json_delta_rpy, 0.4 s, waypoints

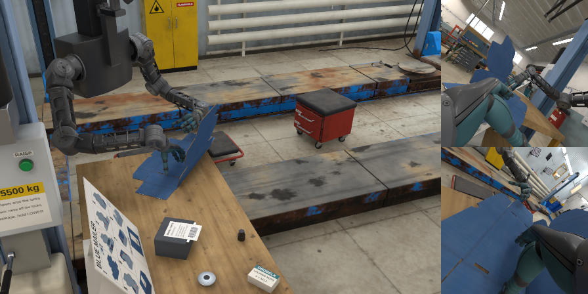R 539 -112 848, 18 2 -98, -21 98 -2, 96, tips 15 -12 123, 21 106 124, 4 106 125, -12 107 122. L 345 160 875, -36 -91 -21, -87 41 -27, 96, tips 15 12 123, 21 -103 125, 4 -106 126, -13 -107 121. Base. Camera 1614 -1296 1879, -49 71 -51, 82 57 1

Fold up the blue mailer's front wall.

{"right": {"position": {"x": 2.7, "y": -0.8, "z": -13.1}, "rotation": {"roll": -1.5, "pitch": 6.6, "yaw": 0.5}, "thumb": {"thumb_x": 0.0, "thumb_y": 0.3, "thumb_z": -0.2}, "index": {"index_x": -0.5, "index_y": -0.5, "index_z": 0.3}, "middle": {"middle_x": 0.0, "middle_y": 0.2, "middle_z": 0.0}}, "left": {"position": {"x": -70.5, "y": -61.7, "z": -28.3}, "rotation": {"roll": -0.9, "pitch": -11.2, "yaw": 6.8}, "thumb": {"thumb_x": -0.1, "thumb_y": -0.4, "thumb_z": 0.1}, "index": {"index_x": 0.1, "index_y": -2.9, "index_z": -1.2}, "middle": {"middle_x": 0.6, "middle_y": -1.7, "middle_z": -0.4}}, "base": {"forward": -0.2, "left": 0.0, "turn_left": 0.0}}
